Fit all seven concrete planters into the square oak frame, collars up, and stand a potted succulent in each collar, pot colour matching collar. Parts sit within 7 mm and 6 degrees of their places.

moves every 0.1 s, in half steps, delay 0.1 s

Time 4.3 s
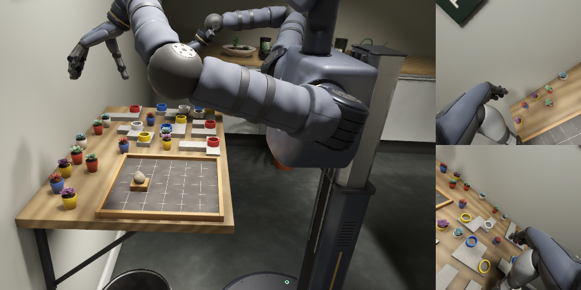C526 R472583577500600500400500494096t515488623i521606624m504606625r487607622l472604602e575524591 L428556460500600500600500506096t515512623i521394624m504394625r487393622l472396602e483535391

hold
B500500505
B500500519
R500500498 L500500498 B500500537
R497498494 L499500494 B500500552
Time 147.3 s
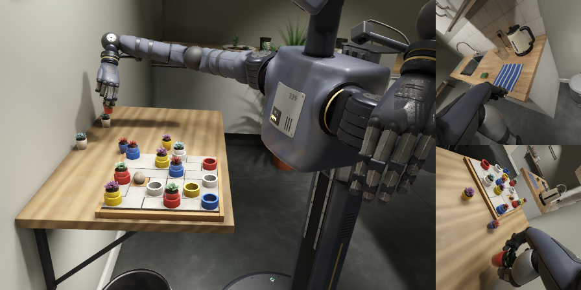C526 R409602538475597494540504408030t515522625i524567625m506567626r490541560l479540554e484565572 L556556350500600500563500577096t515512623i521394624m504394625r487393622l472396602e628557339

R591500444498464498500i500497499r500501499l500500499
R591502444498464498500
R591502444498464498500
R591500442498464498500
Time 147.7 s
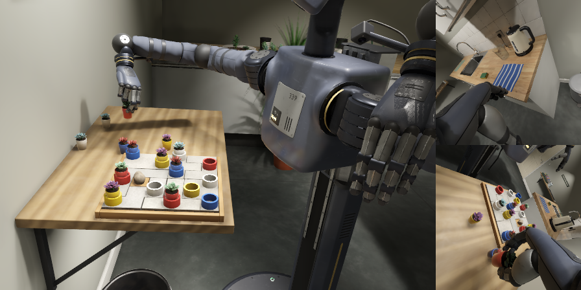C526 R432602525478597487566505425030t515522625i524567625m507567626r490542559l478540553e494563580 L556556350500600500563500577096t515512623i521394624m504394625r487393622l472396602e628557339

R591500442498464498500
R591500442500464498500
R589502442500464500500
R589502442498464498500
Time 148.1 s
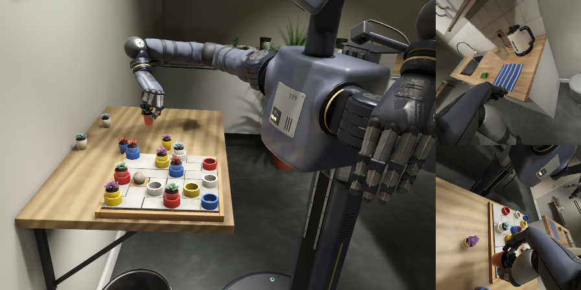C526 R453601512482597482584505445030t515522625i524567625m507567626r490542559l478540553e497562582 L556556350500600500563500577096t515512623i521394624m504394625r487393622l472396602e628557339

R589500444498464498500e492500497
R589500442498464498500e483500491
R591500442500464498500
R591500442500464498500
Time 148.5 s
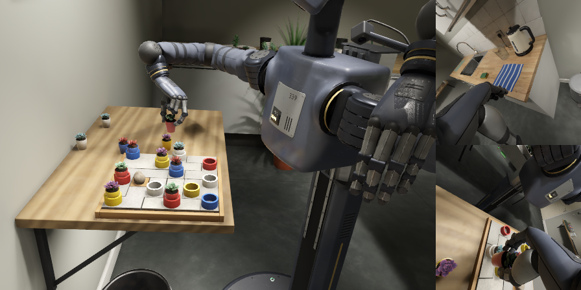C526 R470602501487597478594504467030t515522625i524567625m507567626r490542559l478540553e495562580 L556556350500600500563500577096t515512623i521394624m504394625r487393622l472396602e628557339

R589504444498466498500
R585512444498468498500
R578528449500476500500
R565540458500486500500
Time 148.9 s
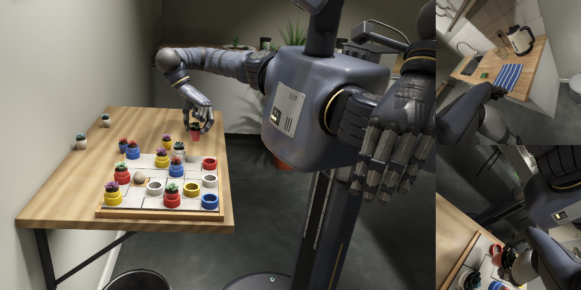C526 R491603489494597475600504492030t515522625i524567625m507567626r490542559l478540553e486566574 L556556350500600500563500577096t515512623i521394624m504394625r487393622l472396602e628557339

R542544474498494498500
R519540488
R508524497
hold
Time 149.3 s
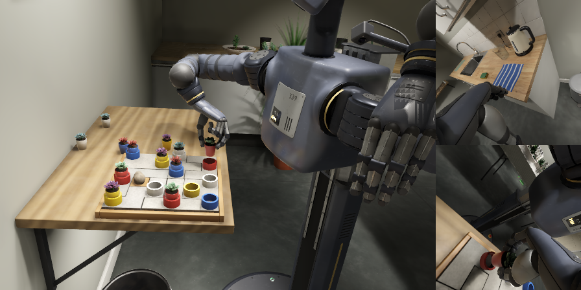C526 R501613483496597475600504499030t515522625i524567625m507567626r490542559l478540553e481572569 L556556350500600500563500577096t515512623i521394624m504394625r487393622l472396602e628557339

R498500500500500500500
hold
hold
R498504500498500500500
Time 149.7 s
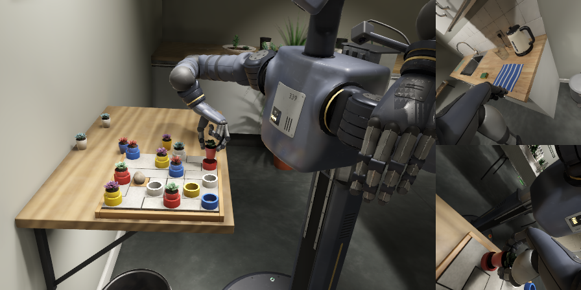C526 R501613483496597475600504499030t515522625i524567625m507567626r490542559l478540553e481572569 L556556350500600500563500577096t515512623i521394624m504394625r487393622l472396602e628557339

R498510498496500502500
R498528498496500502500
R500542500
R500538500
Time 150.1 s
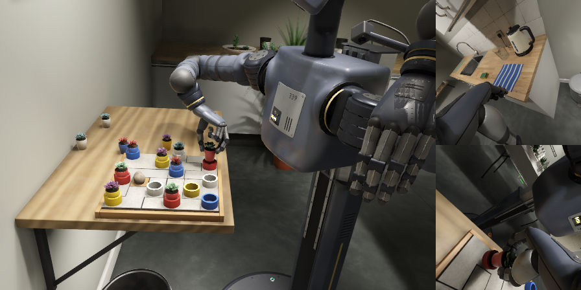C526 R500618482495596473600505499030t515522625i524567625m507567626r490542559l478540553e483574570 L556556350500600500563500577096t515512623i521394624m504394625r487393622l472396602e628557339

R500522500
R500510500
hold
hold
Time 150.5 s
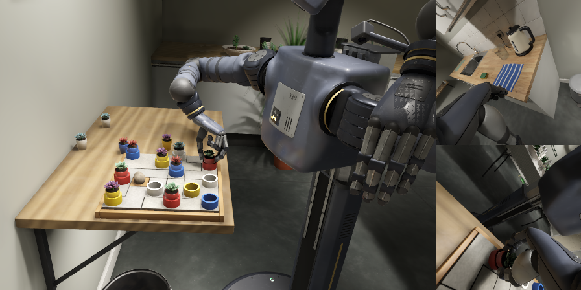C526 R500622482495596473600505499030t515522625i524567625m507567626r490542559l478540553e483575570 L556556350500600500563500577096t515512623i521394624m504394625r487393622l472396602e628557339

R500500500t500506499i500499500m500495498
R500502500t500502500m500498500
Rt500499500i500501500m500501500
Rt500498500i500502500m500502500
Rt500497500i500504500m500504500
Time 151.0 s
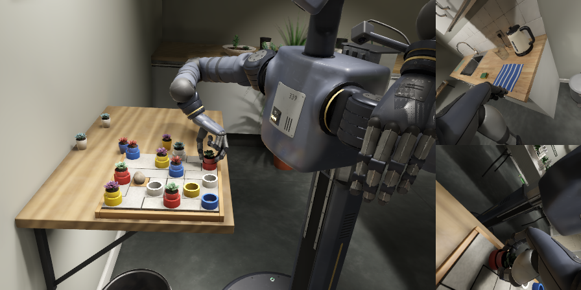C526 R500622482495596472600505499033t515520625i524567625m507568626r490542559l478540553e483575570 L556556350500600500563500577096t515512623i521394624m504394625r487393622l472396602e628557339

Rt500496500i500505500m500505500
R500500500t500499499r500500502l500500502
R500482500t500493499i500510500m500510499r500498503l500500503
R500460502i500509500m500509499r500498504l500500503
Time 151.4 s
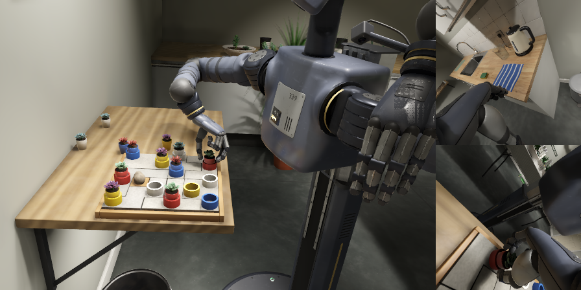C526 R500622482495596473600505499040t515518625i524572625m507573626r490542560l478540554e483575570 L556556350500600500563500577096t515512623i521394624m504394625r487393622l472396602e628557339

R489442513502502500500t500495500r500498504
R476434526506504499500l500500502
R456452546510504497500r500500502
R439480564514506497500r500501502l501499503
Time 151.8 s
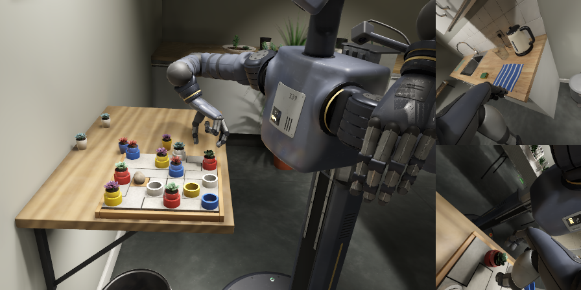C526 R495609488495597476600504497054t515512624i524581625m507581625r490540564l478540557e485569573 L556556350500600500563500577096t515512623i521394624m504394625r487393622l472396602e628557339

R432496574516508497500
R431500576516508497500l500499501
R431500576516506497500e520482516
R430500574516506497500
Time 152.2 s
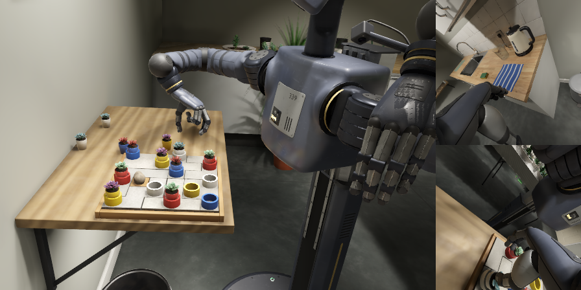C526 R482608503497599486600502492054t515512624i524581625m507581625r491541566l478539559e490566577 L556556350500600500563500577096t515512623i521394624m504394625r487393622l472396602e628557339

R430502574516508497500l501500500
R430506574516508497500
R439524564514506497500
R456546548510504497500
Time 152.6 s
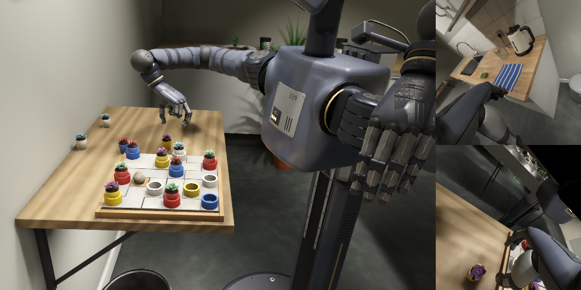C526 R466609519499600496599500487054t515512624i524581625m507581625r491541566l479539559e492564578 L556556350500600500563500577096t515512623i521394624m504394625r487393622l472396602e628557339

R474552528506502499500
R491546511
R498528502
R500510500
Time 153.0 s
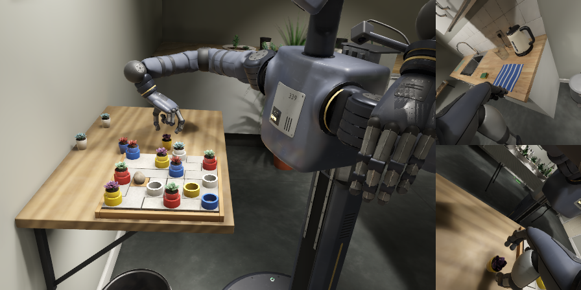C526 R462619524500600500599500485054t515512624i524581625m507581625r491541566l479539559e491567578 L556556350500600500563500577096t515512623i521394624m504394625r487393622l472396602e628557339

hold
hold
R500516500t500505500i500495500m500495500
R500532500
R500538500t500505500i500495500m500495500
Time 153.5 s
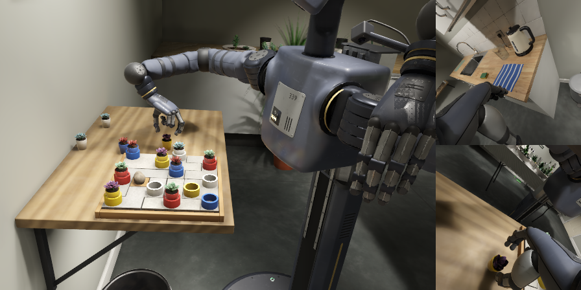C526 R462622524500600500599500485050t515514625i524578625m507579625r491541566l479539559e491568578 L556556350500600500563500577096t515512623i521394624m504394625r487393622l472396602e628557339

R500536498t500504500i500495500m500495500
R500528498t500504500i500495500m500495500
R500518500t500504500i500495500m500495500
R500508500t500504500i500495500m500495500
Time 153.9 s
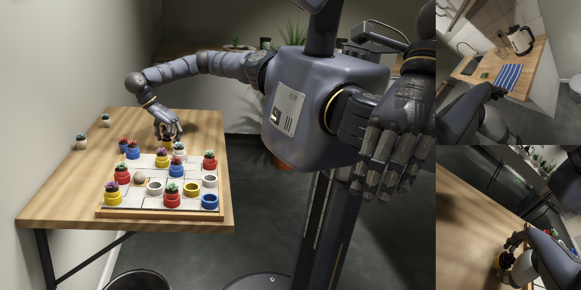C526 R462629524500600500599500485038t515519625i524572625m507573625r491541566l479539559e491569577 L556556350500600500563500577096t515512623i521394624m504394625r487393622l472396602e628557339

Rt500504500i500496500m500495500
Rt500505500i500495500m500495500
Rt499500500i499495500m499500500
Rt500504499i499499500m500499499
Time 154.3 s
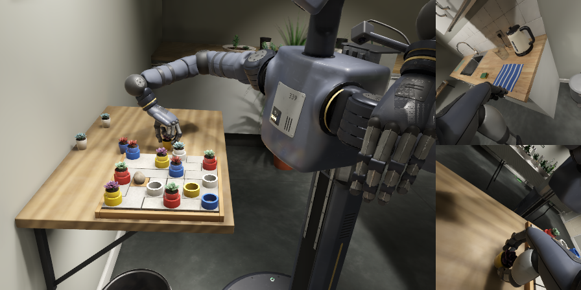C526 R462629524500600500599500485031t515521625i524567625m507568626r491541566l479539559e491569577 L556556350500600500563500577096t515512623i521394624m504394625r487393622l472396602e628557339

Rt501508498i499499499m500497499r499500497l500500498
R500496500t501507498i500500499m500498499
R502480500t501506499i500497499m500497499l500500497
R502458500r500500497
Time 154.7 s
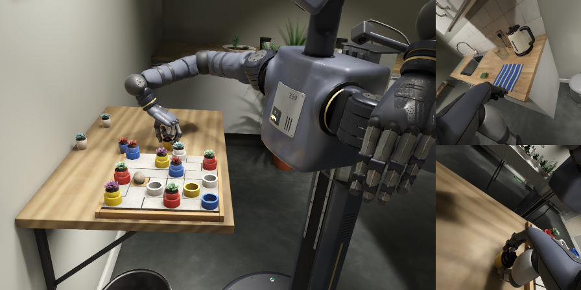C526 R462628524500600500599500485031t515523624i524568625m506569625r490541563l479539558e491569577 L556556350500600500563500577096t515512623i521394624m504394625r487393622l472396602e628557339

R501434494l500501498
R505416486
R511414467r500501498l500501498e485486491
R517424446t500507499m500496499e470490479
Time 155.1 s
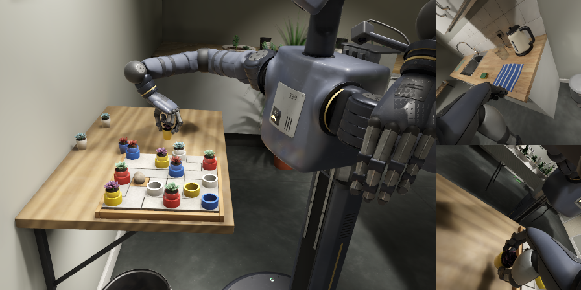C526 R462615522500600500599500485031t515522624i524568625m506568625r490541561l478540555e491567578 L556556350500600500563500577096t515512623i521394624m504394625r487393622l472396602e628557339

R523444426r500501498
R528464413l501500499
R530482407
R532494405
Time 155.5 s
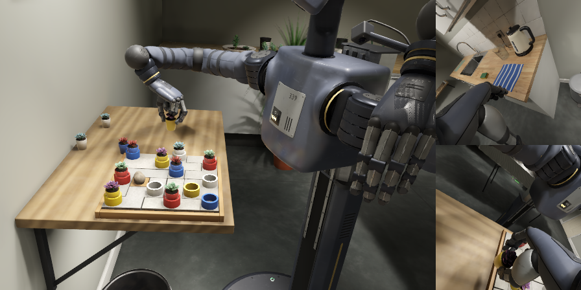C526 R468602505500600500599501486030t515523624i524568625m507568625r490542559l479541554e480567569 L556556350500600500563500577096t515512623i521394624m504394625r487393622l472396602e628557339

R531500403
R531500403e448512432
R531500403e452508432
R531500403e453510424
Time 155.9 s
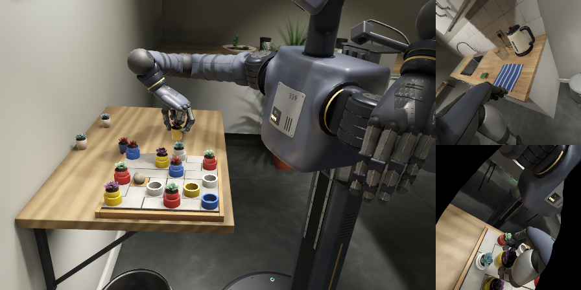C526 R476602483500600501599500486030t515523624i524568625m507568625r490542559l479541553e469570554 L556556350500600500563500577096t515512623i521394624m504394625r487393622l472396602e628557339

R534500405e456510418
R532502405e462512417
R529506403e468512409
R532514407e474512412
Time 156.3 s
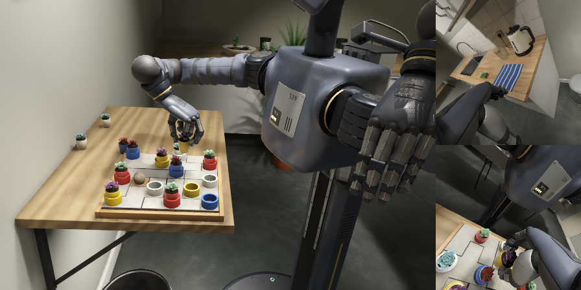C526 R483602462500600500599500486030t515523624i524568625m507568625r490542559l479541553e461573534 L556556350500600500563500577096t515512623i521394624m504394625r487393622l472396602e628556339

R529530419e483516425
R522542434e492522438
R513542461e499522466
R505536484
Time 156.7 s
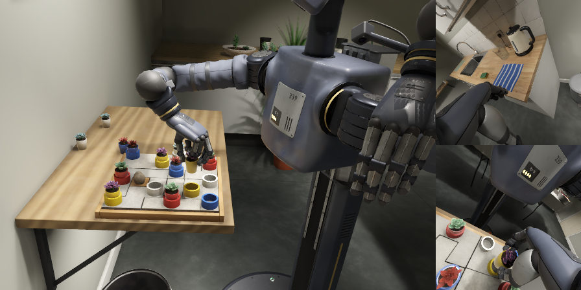C526 R489609445500600501599500486030t515523624i524568625m507568625r490542559l479541553e458577521 L556556350500600500563500577096t515512623i521394624m504394625r487393622l472396602e628557339

R502522498
hold
hold
hold
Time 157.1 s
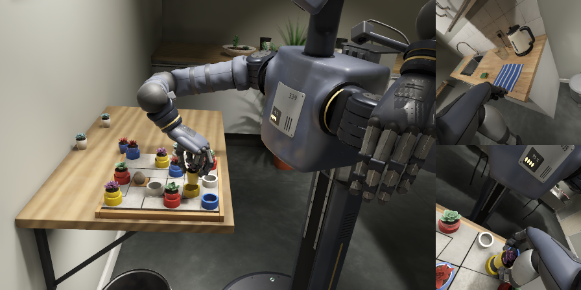C526 R489613444500600500599500485030t515523624i524568625m507568625r490542559l479541553e459579521 L556556350500600500563500577096t515512623i521394624m504394625r487393622l472396602e628557339

R496510500498500500500
R494522501496500498500
R496530502496500498500
R498534502
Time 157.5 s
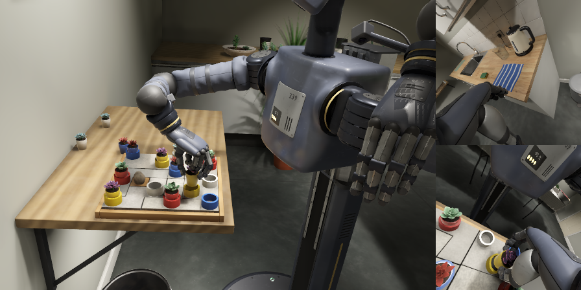C526 R489616444501600498599499485030t515523624i524568625m507568625r490542559l479541553e460581522 L556556350500600500563500577096t515512623i521394624m504394625r487393622l472396602e628557339

R500528500
R500520498
R500510500
hold
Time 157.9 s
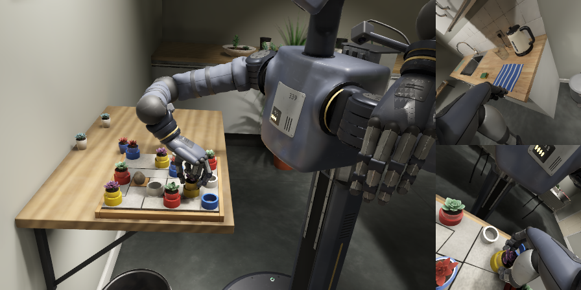C526 R488622444501600498599499485030t515523624i524568625m507568625r490542559l479541553e460583522 L556556350500600500563500577096t515512623i521394624m504394625r487393622l472396602e628557339

hold
hold
R500500500t501504500i500498500m500498500
R500502500t499500500i500499500m500499500
Rt500498500i500502500m500502500
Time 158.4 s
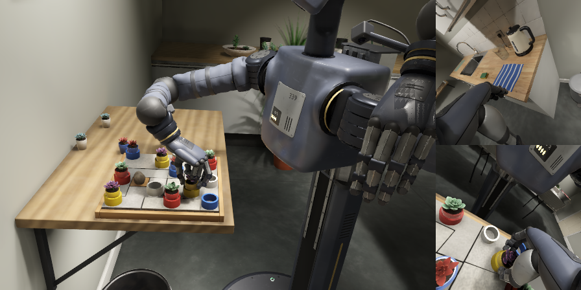C526 R488622444500600498599499485031t515522625i524568625m507568625r490542559l479541553e460584523 L556556350500600500563500577096t515512623i521394624m504394625r487393622l472396602e628557339

Rt500497500i500503500m500503500
Rt500497500i500505500m500504500
Rt500496500i500506500m500506500r500500502l500500502
R500498500t500500499i500503500m500503500l500500503
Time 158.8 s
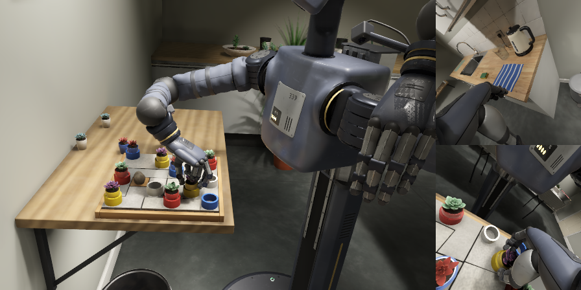C526 R488622444500600498599499485038t515519625i524572625m507572625r490542559l479541553e460584523 L556556350500600500563500577096t515512623i521394624m504394625r487393622l472396602e628557339

R500482500t500494500i500508500m500509500
R500460500r500500502
R489440511500502500500l500500502
R474432528500504500500r500500502e494458527
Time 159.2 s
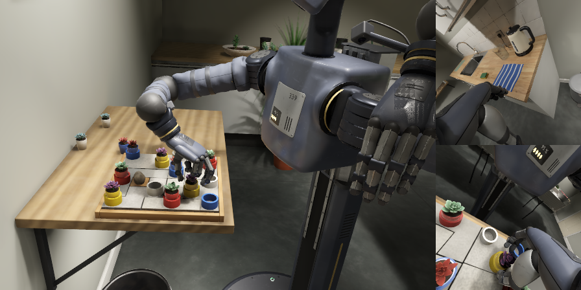C526 R488618444500600497599499485050t515515624i524579625m507580625r490542561l478541556e460582522 L556556350500600500563500577096t515512623i521394624m504394625r487393622l472396602e628557339

R456452550500508500500r500500502
R440480570502512500500r500500502l500500501
R433496578502514500500r500500502
R431500578502514500500l500499501
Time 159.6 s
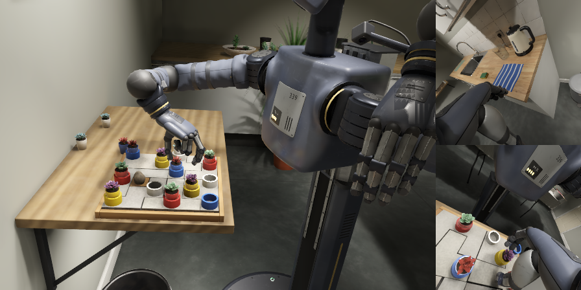C526 R477608457500600498598499478054t515512625i524581625m507582625r490541564l478540558e462575537 L556556350500600500563500577096t515512623i521394624m504394625r487393622l472396602e628557339

R431500576502514500500r500499501
R431500576502514500500r500499501e525484560
R431500578502514502500l501499501
R431500578502514502500
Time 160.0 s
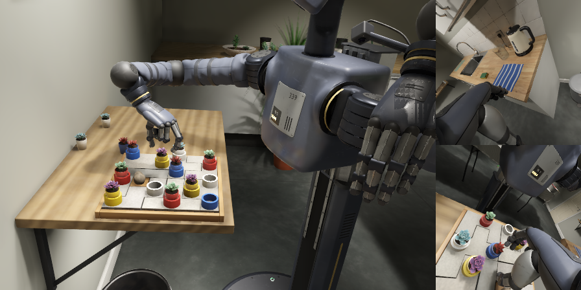C526 R462608474500600499595499467054t515512625i524581625m507582625r490541565l478539559e467572550 L556556350500600500563500577096t515512623i521394624m504394625r487393622l472396602e628557339

R431500578500514500500
R431500578500514500500
R431500576502512500500
R431500576502512500500e507488513
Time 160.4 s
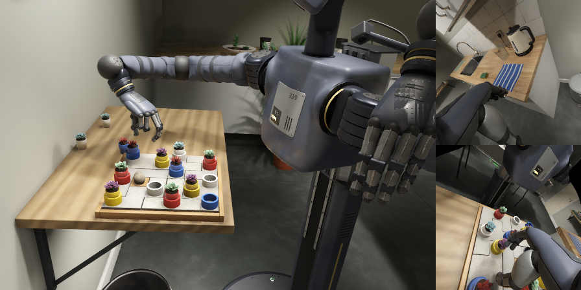C526 R448608489500600498591499459054t515512625i524581625m507582625r490540566l479539560e471571556 L556556350500600500563500577096t515512623i521394624m504394625r487393622l472396602e628557339

R431500576502514502500e505482512
R433502576502514502500
R444520565502510500500
R456544548502508500500
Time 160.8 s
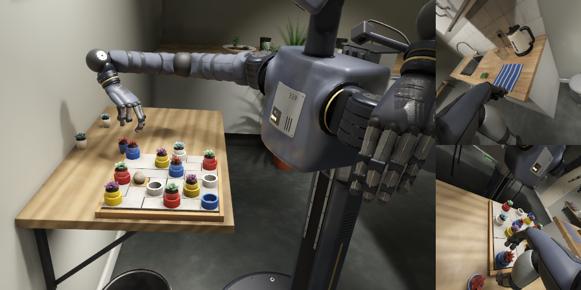C526 R432608506500600499586499449054t515512625i524581625m507582625r490540566l479539560e472569559 L556556350500600500563500577096t515512623i521394624m504394625r487393622l472396602e628557339

R472552527
R489546509
R498526502
R502510500
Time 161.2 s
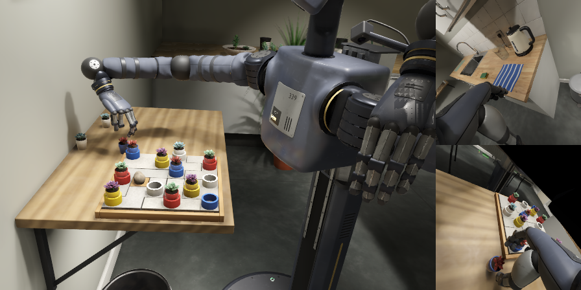C526 R426619513501600500584499446054t515512625i524581625m507582625r490540566l479539560e471572557 L556556350500600500563500577096t515512623i521394624m504394625r487393622l472396602e628557339

hold
hold
R500516498t500503500i499497500m500497500
R500532498t500505500i499495500m500495500
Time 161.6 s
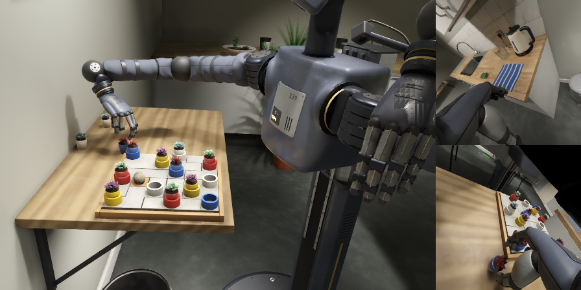C526 R426619513500600500584500446054t515512625i524581625m507582625r490540566l479539560e472572557 L556556350500600500563500577096t515512623i521394624m504394625r487393622l472396602e628557339

R500538498m500495500
R500534500t500505500i500495500m500495500
R502526500t500504500i500495500m500495500
R502518500t500504500i500495500m500495500
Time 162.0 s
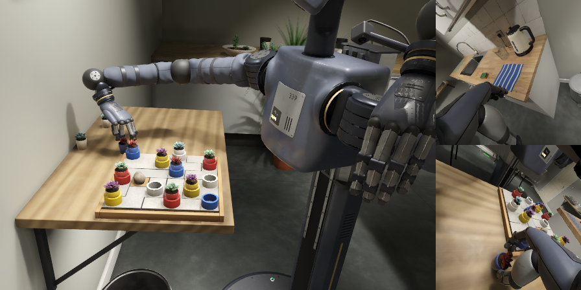C526 R426627513500600500584500446042t515518625i523574625m507575625r490540566l479539560e472575556 L556556350500600500563500577096t515512623i521394624m504394625r487393622l472396602e628557339

R500510500t500504500i500495500m500495500
Rt500505500i500495500m500495500
Rt500505500i500495500m500495500
Rt500502500i500495500m500494500
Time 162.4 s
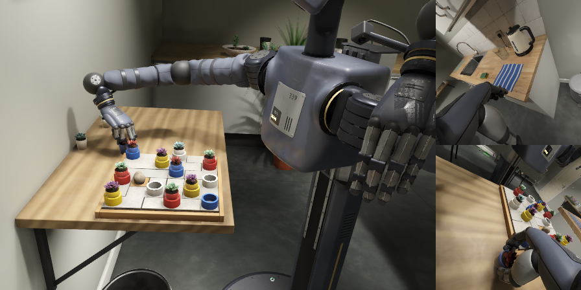C526 R426629513500600500584500446033t515522625i523569625m507570626r490540566l479539560e472576556 L556556350500600500563500577096t515512623i521394624m504394625r487393622l472396602e628557339

Rt500504499i500499499m500498499
Rt501508498i500498499m500498498r500500497l500500498
R500496500t501509498i500499499l501500497
R500476500t501509499i500496500m499496499r500500497
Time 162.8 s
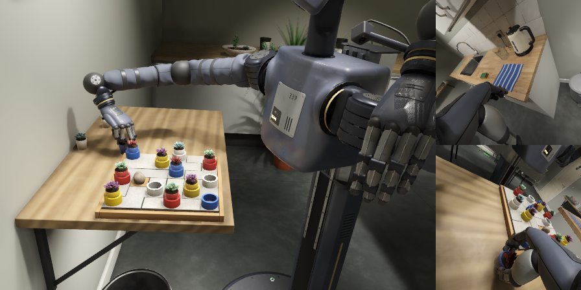C526 R426629513500600500584500446031t515522625i524568625m507568625r490540565l479539559e472576556 L556556350500600500563500577096t515512623i521394624m504394625r487393622l472396602e628557339

R500452500r500500497l501501497
R502426500
R506410495i499496499m500495499r500500497l500500498e497464506
R518408478r500501498l500500498
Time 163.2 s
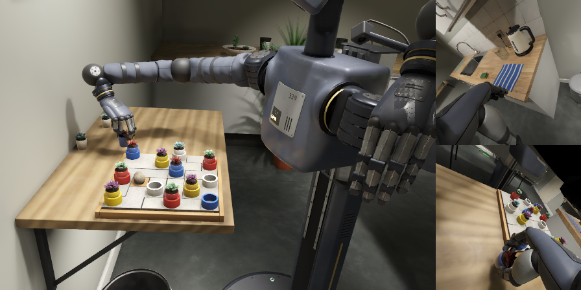C526 R426617512500600500584500446030t515523625i524568626m506568626r490540561l479540555e472570558 L556556350500600500563500577096t515512623i521394624m504394625r487393622l472396602e628557339

R535418461
R553446441
R566476428500500500500t500508498r499501499l500501499
R571494423
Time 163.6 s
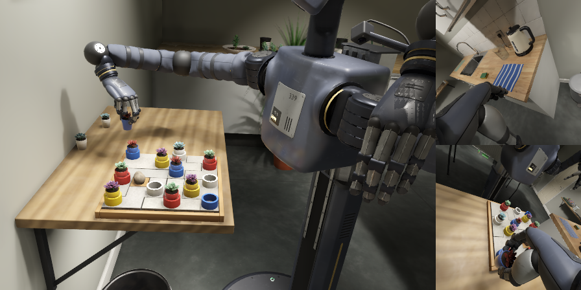C526 R435602502500600500585500447030t515523625i524567626m506568626r490541559l479540554e472568559 L556556350500600500563500577096t515512623i521394624m504394625r487393622l472396602e628557339

R573500421e500500500
R573502419
R573500419
R573502419
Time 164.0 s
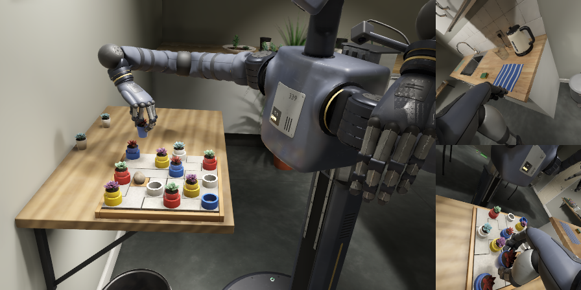C526 R451602485500600501585501447030t515523624i524567626m506568626r490542559l478541553e471569557 L556556350500600500563500577096t515512623i521394624m504394625r487393622l472396602e628557339

R573502419
R573500419
R571500419e474502454
R571500419
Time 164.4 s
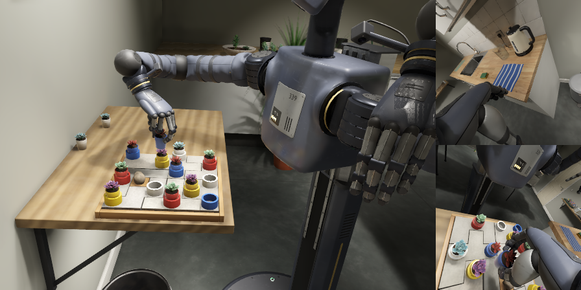C526 R468602468500600501585501447030t515523624i524567626m506568626r490542559l478541553e466571549 L556556350500600500563500577096t515512623i521394624m504394625r487393622l472396602e628557339

R573500419
R573500421
R571500421
R571502421
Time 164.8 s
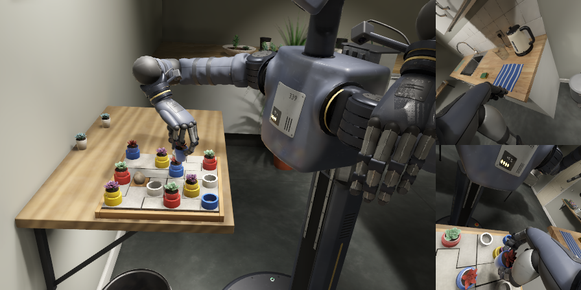C526 R482602453500600501585501447030t515523624i524567626m506568626r490542559l478541553e462572538 L556556350500600500563500577096t515512623i521394624m504394625r487393622l472396602e628557339

R571506421e480502415
R562524432e487508427
R550542447e495520446
R529550469
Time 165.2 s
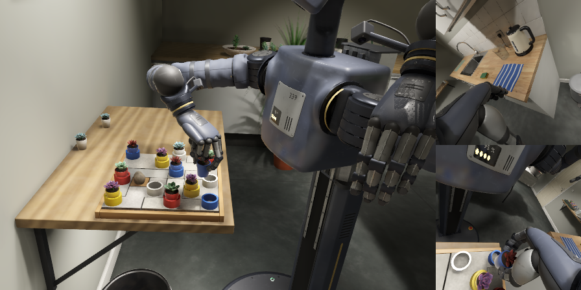C526 R498604436500600501585501447030t515523624i524567626m506568626r490542559l478541553e458573520 L556556350500600500563500577096t515512623i521394624m504394625r487393622l472396602e628557339

R511542487
R502524498
R500508502
hold
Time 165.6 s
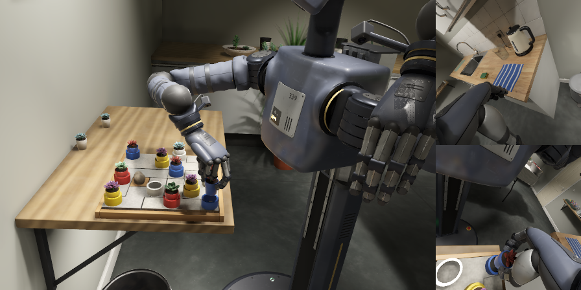C526 R502613432500600500584500446030t515523624i524567626m506568626r490542559l478541553e458578516 L556556350500600500563500577096t515512623i521394624m504394625r487393622l472396602e628557339

R500500500
hold
R498510502498500500500
R496522502
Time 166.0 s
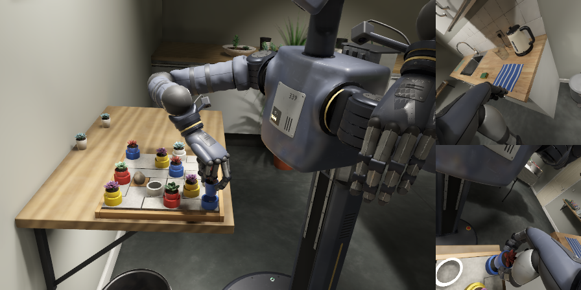C526 R502614432500600499584500446030t515523624i524567626m506568626r490542559l478541553e458579517 L556556350500600500563500577096t515512623i521394624m504394625r487393622l472396602e628557339

R498530502
R498534500
R500528500
R500520500
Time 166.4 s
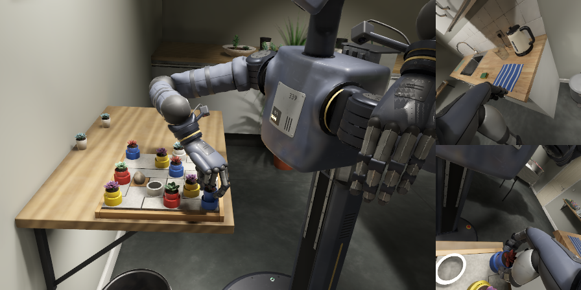C526 R501620432500600499584500446030t515523624i524567626m506568626r490542559l478541553e459582518 L556556350500600500563500577096t515512623i521394624m504394625r487393622l472396602e628557339

hold
hold
hold
R500500500t501504499i500498499m500498499
